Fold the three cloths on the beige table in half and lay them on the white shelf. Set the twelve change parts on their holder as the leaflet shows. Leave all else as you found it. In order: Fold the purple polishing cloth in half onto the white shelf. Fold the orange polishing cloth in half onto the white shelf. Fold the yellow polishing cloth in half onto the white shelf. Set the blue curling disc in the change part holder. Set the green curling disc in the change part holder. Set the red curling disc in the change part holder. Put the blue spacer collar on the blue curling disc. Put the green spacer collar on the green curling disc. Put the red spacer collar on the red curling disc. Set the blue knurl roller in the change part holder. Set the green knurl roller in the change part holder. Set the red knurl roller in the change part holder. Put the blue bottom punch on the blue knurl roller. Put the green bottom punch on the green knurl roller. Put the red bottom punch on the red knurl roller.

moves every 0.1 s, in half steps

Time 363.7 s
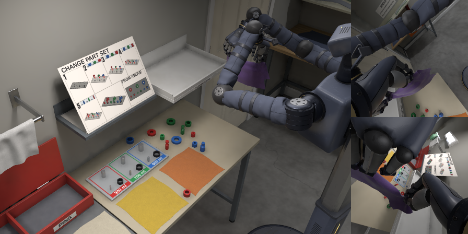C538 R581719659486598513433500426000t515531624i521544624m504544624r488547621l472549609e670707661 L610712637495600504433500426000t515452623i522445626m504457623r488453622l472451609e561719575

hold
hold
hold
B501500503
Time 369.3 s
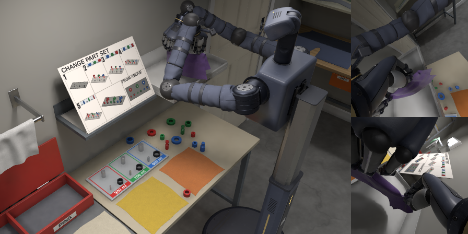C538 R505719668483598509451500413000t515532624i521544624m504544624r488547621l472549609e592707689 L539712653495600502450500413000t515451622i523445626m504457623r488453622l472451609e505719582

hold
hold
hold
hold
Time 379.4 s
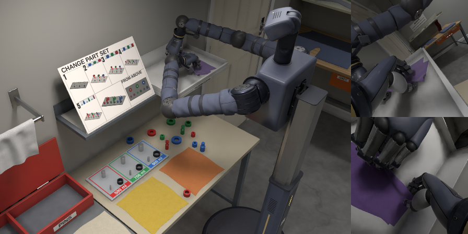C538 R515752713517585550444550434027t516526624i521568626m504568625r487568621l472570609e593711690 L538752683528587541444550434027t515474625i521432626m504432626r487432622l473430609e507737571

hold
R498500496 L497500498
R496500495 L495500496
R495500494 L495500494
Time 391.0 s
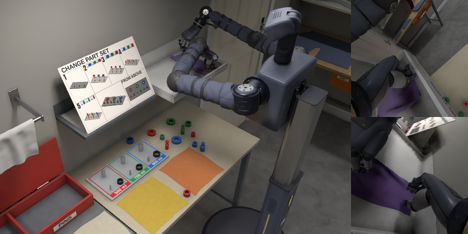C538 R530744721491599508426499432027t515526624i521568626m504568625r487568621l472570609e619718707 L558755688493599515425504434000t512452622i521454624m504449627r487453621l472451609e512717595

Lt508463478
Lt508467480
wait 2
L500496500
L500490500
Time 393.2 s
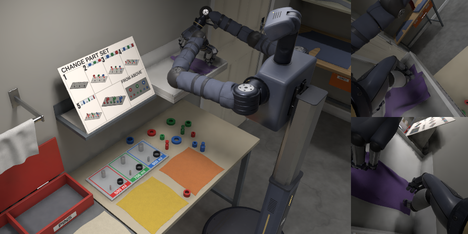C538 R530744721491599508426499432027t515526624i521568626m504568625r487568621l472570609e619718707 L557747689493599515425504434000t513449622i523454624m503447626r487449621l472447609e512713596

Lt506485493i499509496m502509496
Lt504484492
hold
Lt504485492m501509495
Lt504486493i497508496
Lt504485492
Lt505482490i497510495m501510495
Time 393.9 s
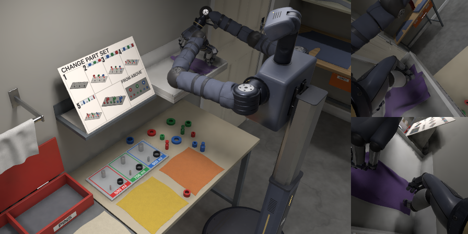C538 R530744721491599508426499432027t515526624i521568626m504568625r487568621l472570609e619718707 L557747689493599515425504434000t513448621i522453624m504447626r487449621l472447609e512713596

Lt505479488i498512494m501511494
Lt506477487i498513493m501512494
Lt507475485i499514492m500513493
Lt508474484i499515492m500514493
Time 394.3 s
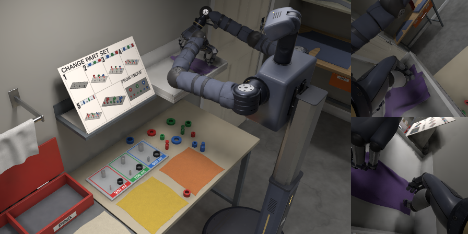C538 R530744721491599508426499432027t515526624i521568626m504568625r487568621l472570609e619718707 L557747689493599515425504434000t512447621i521455623m502446626r487449621l472447609e512713596

Lt507474484i498514493m501514493
Lt507476486i498512494
Lt506479487i498512494m503512494
Lt506480488i498512494
Lt506479488m502512494
Lt506478487
Lt505479488i497511494
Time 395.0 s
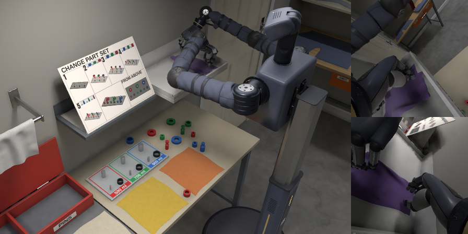C538 R530744721491599508426499432027t515526624i521568626m504568625r487568621l472570609e619718707 L557747689493599515425504434000t513446620i522455623m502447626r487449621l472447609e512713596

Lt505482490i497510495m502511495
Li497509495m503510495
Lt505484492i497508496
Lt504486492m502508496
Lt504481489i496511495m501510495
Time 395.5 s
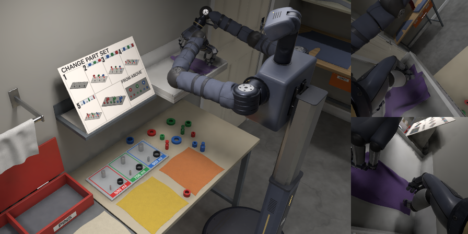C538 R530744721491599508426499432027t515526624i521568626m504568625r487568621l472570609e619718707 L557747689493599515425504434000t513444619i520453624m504448626r487449621l472447609e512713596

Lt506481488i499515492m501511494
Li499515492
Lt505482489i498513493
Lt506481489i498513494
Lt506480488
Lt505483490i498512494m502509495
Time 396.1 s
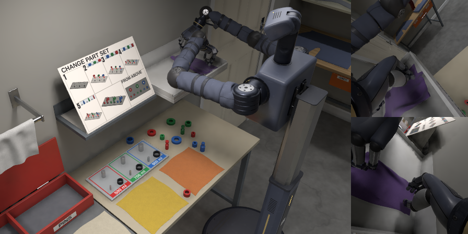C538 R530744721491599508426499432027t515526624i521568626m504568625r487568621l472570609e619718707 L557747689493599515425504434000t512444619i521454624m502449625r487449621l472447609e512713596

Lt505489494i498509496m502508497
Li499509495
Lm503508496
Lt505490495i499508496
Lt504484491i497510495m502509495
Lt505480488i497512494m501510494
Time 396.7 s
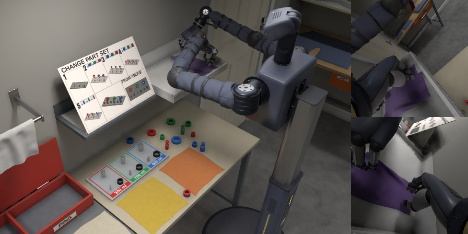C538 R530744721491599508426499432027t515526624i521568626m504568625r487568621l472570609e619718707 L557747689493599515425504434000t514443619i522454623m504449626r487449621l472447609e512713596

Lt505481488
Lt504484490i497511494m501509495
hold
Lt505483490i498512494
Lt505481488i497512494m502510494
Li498513494
Lt506480487i498514493m501511494
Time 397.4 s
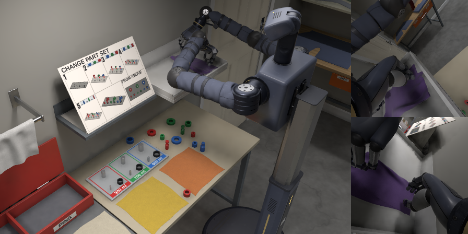C538 R530744721491599508426499432027t515526624i521568626m504568625r487568621l472570609e619718707 L557747689493599515425504434000t514443619i521455623m505448626r487449621l472447609e512713596

Lt506478485i497515492m500512493
Lt504484490i498511494m501508496
Lt516480488i501492503m502502499r500497501
Lt529474482i504457505m499474508r498484505l496492502
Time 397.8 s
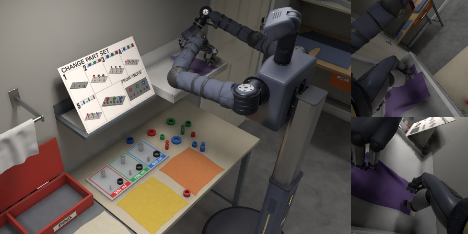C538 R530744721491599508426499432027t515526624i521568626m504568625r487568621l472570609e619718707 L557747689493599515425504434000t515440618i523449626m503447626r487447622l472447609e512713596

Lt538469475i506425491m496428499r495444502l488472501
Lt540467467i505417475m499411481r495420483l486450491
Lt529471464i500443470m503433473r498435476l491448480
Lt505482477i498476480m504468478r500464476l498462478
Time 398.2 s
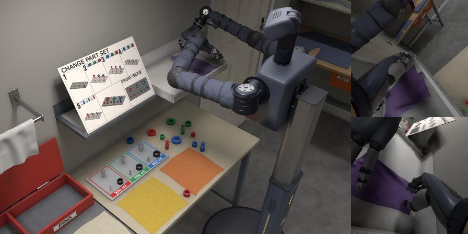C538 R530744721491599508426499432027t515526624i521568626m504568625r487568621l472570609e619718707 L557747689493599515425504434028t558401581i529362603m503355610r482366608l458392598e512713596

Lt499491488i497496496m503493495r501490492l500487491
Lt500503501i493515514m501513510r501501501l501495496
Lt498518511i490547527m500556520r502531517l502510507
Lt489533513i491575523m500592494r504579508l509547512
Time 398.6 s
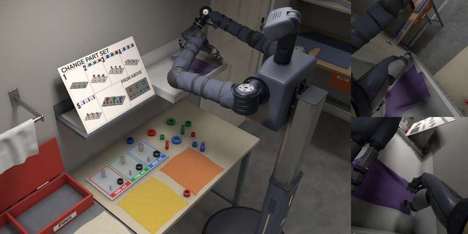C538 R530744721491599508426499432027t515526624i521568626m504568625r487568621l472570609e619718707 L557747689493599515425504434002t554408584i518391623m504391626r484381616l460390596e512713596

Lt476543505i496571509m502582459r506591469l516574488
Lt472540495m503545454r506562450l515561464
Lt480527494r503519458l513527459
Lt488514495i500504499m500502494
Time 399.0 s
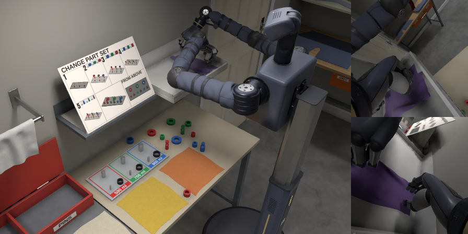C538 R530744721491599508426499432027t515526624i521568626m504568625r487568621l472570609e619718707 L557747689493599515425504434000t527450583i516448626m506456580r490460572l477461568e512713596

Lt496504498i500502500m500500494
L501502498501498496500t497503499i501504499r500500498l500500497
L508506496501492486500i501504499
L513510492501486476500
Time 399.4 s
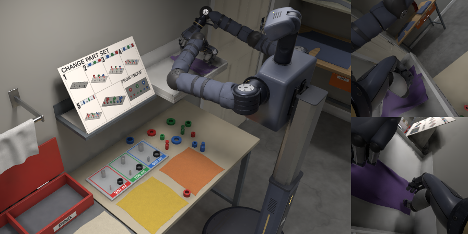C538 R530744721491599508426499432027t515526624i521568626m504568625r487568621l472570609e619718707 L558748689500599515428510431000t521456581i517452625m506456574r490460566l478462559e512715595

L513514492502482471500
L513512492502484474500
L508506496501492486500
L503502500
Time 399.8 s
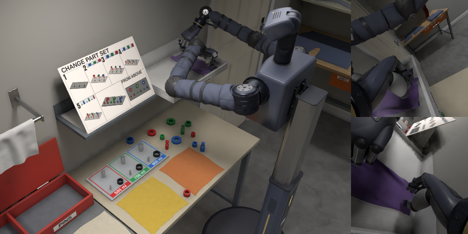C538 R530744721492599508426499432027t515526624i521568626m504568625r487568621l472570609e619718707 L561750688513598516437521425000t521456581i518452625m506456574r490460566l478462559e510722591

hold
hold
L504510505
L505520506e505504506
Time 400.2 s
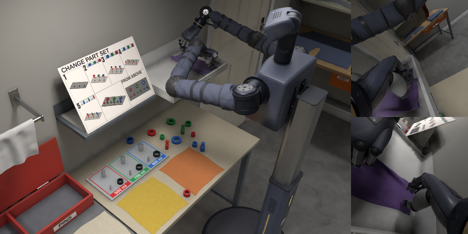C538 R530744721491599508426499432027t515526624i521568626m504568625r487568621l472570609e619718707 L562752689513598516437521425000t521456581i518452625m506456574r490460566l478462559e511722591

L504524505e503504502
L502520501
L500514500
L500508500
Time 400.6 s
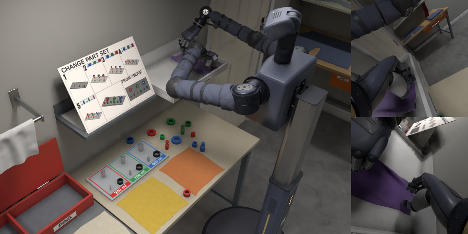C538 R530744721491599508426499432027t515526624i521568626m504568625r487568621l472570609e619718707 L562756689513598516437521425000t521456581i518452625m506456574r490460566l478462559e511724591

hold
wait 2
L500502500
hold
hold
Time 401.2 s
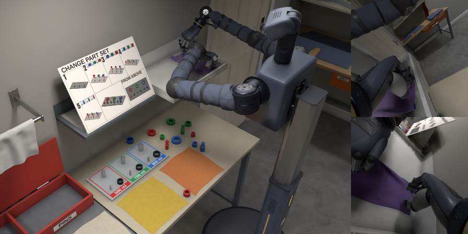C538 R530744721491599508426499432027t515526624i521568626m504568625r487568621l472570609e619718707 L562756689513598516437521425000t521456581i518452625m506456574r490460566l478462559e512724591

hold
L502500501
L505500504i499500500
L507500508
L508500509
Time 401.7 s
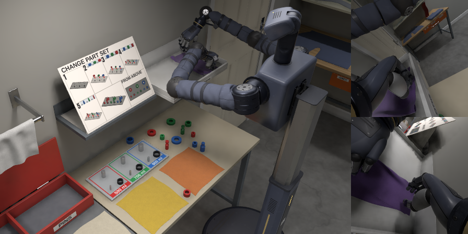C538 R530744721491599508426499432027t515526624i521568626m504568625r487568621l472570609e619718707 L563756690513598516437521425000t521456581i517452624m506456574r490460566l478462559e512724592

L510500510
L512500511i500499500
L510500513
L509500512
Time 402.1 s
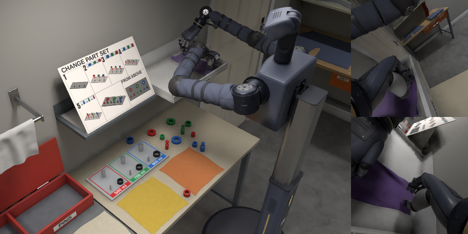C538 R530744721491599508426499432027t515526624i521568626m504568625r487568621l472570609e619718707 L565756693513598516437520425000t521456581i518454624m506456574r490460566l478462559e514724595

L508500509i500498501
L506500505i500498501
hold
L500500500
Li499499500
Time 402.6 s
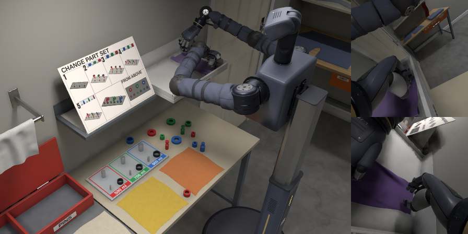C538 R530744721491599508426499432027t515526624i521568626m504568625r487568621l472570609e619718707 L566756694513598516437521425000t521456580i518453624m506456574r490460566l478462559e515724596

hold
L500498500i499498501
L502490501496500502500i500498501
L502482501490500507500
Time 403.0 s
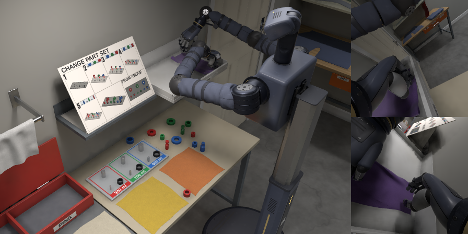C538 R530744721492599508426499432027t515526624i521568626m504568625r487568621l472570609e619718707 L566755694512598515437519425000t521456580i517452625m506456574r490460566l478462559e515723597

L500478503482500514500
L501480506478500519500
L502486504485500514500
hold
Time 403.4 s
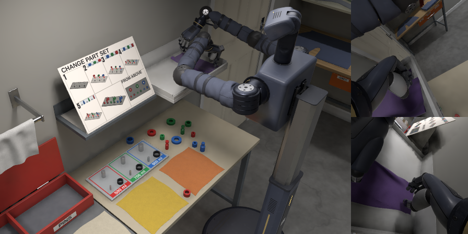C538 R530744721491599508426499432027t515526624i521568626m504568625r487568621l472570609e619718707 L566752694502600502435503424000t521456580i518452625m506456574r490460566l478462559e519714603

hold
hold
L498500499
hold
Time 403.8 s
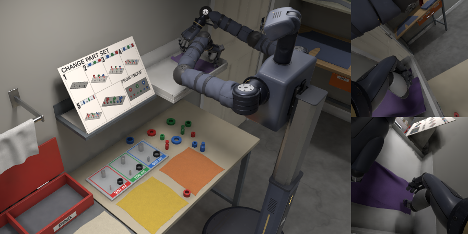C538 R530744721492599508426499432027t515526624i521568626m504568625r487568621l472570609e619718707 L565752694502600502435502424000t521456580i518452625m506456574r490460566l478462559e519714603

Lm500503504
Lm500497509
Lm499496509
Lm499496510
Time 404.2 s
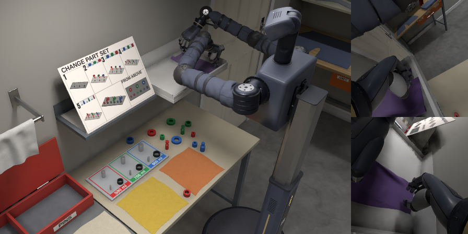C538 R530744721491599508426499432027t515526624i521568626m504568625r487568621l472570609e619718707 L566752695501600502435502424000t521456580i518452625m506456581r490460566l478462559e519714603

Lm499495509
Lm500494509
Lm500493509
Lm500492509
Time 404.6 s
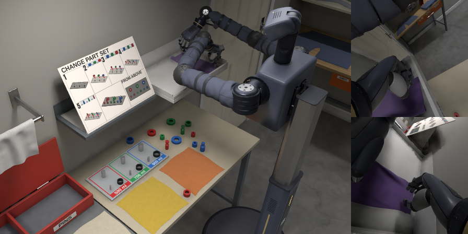C538 R530744721491599508426499432027t515526624i521568626m504568625r487568621l472570609e619718707 L566752694502600502435502424000t521456580i518452624m505448594r490460566l478462559e519714603

Lm500491508
Lm500490508
Lm500490507
Lm500490506
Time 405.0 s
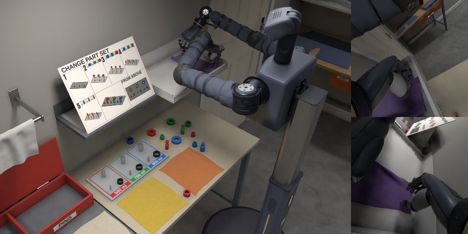C538 R530744721491599508426499432027t515526624i521568626m504568625r487568621l472570609e619718707 L566752694502600502435502424000t521456580i518452624m505436605r490460566l478462559e519714603

Lm499492505
L501502498m499494505
L502508497m500496504
L501514496m500497504
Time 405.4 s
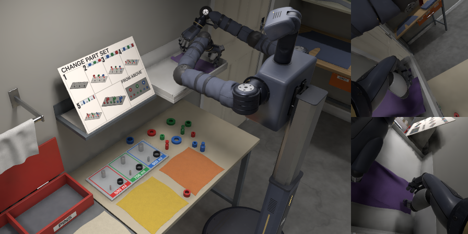C538 R530744721491599508426499432027t515526624i521568626m504568625r487568621l472570609e619718707 L566752694502600502435502424002t521456580i518452624m504427612r490460566l478462559e519715603

L500514497m500497504
L500510500m500497504
Lm500497504
Lm500497504
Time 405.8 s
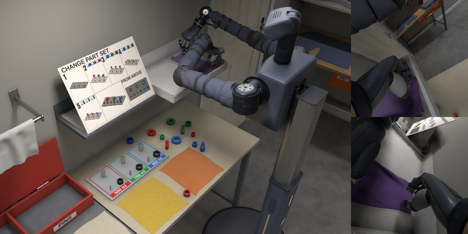C538 R530744721491599508426499432027t515526624i521568626m504568625r487568621l472570609e619718707 L566755694502600502435502424004t521456580i518452624m504423617r490460566l477462559e519716603

L501500498m500496503
Lm500496503
Lm500493503
Lm500493503
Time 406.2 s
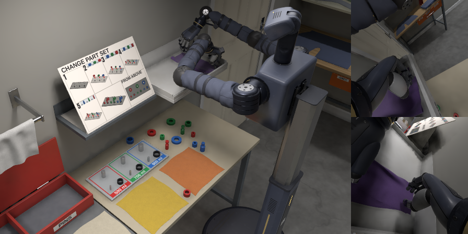C538 R530744721491599508426499432027t515526624i521568626m504568625r487568621l472570609e619718707 L566755694501600502435502424006t521456581i518452624m504418621r490460566l477462559e519716603

Lm500493503
Lm500494502
hold
Lm500498501
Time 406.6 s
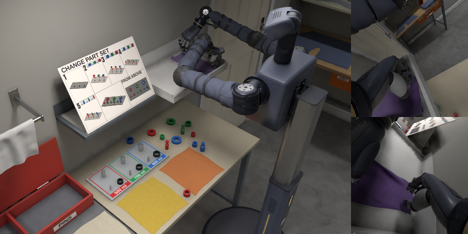C538 R530744721491599508426499432027t515526624i521568626m504568625r487568621l472570609e619718707 L566755694502600502435502424011t521456581i518452624m504408625r490460566l477462559e519716603

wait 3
L500500500
hold
hold
L498504499
L497510500
L497510500
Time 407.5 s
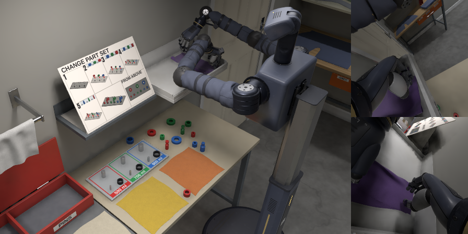C538 R530744721491599508426499432027t515526624i521568626m504568625r487568621l472570609e619718707 L566756694502600502436502424011t521456581i518452624m504408625r490460566l477462559e519717603

L500506500
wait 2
Li502493502
hold
Li502493502
Li501493502
Li500492502
hold
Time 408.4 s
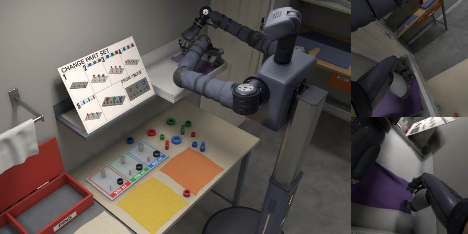C538 R530744721491599508426499432027t515526624i521568626m504568625r487568621l472570609e619718707 L566756694502600502436503424012t521456581i519450625m504408625r490460566l477462559e519717603

hold
Li500492502
hold
hold
Li500492502
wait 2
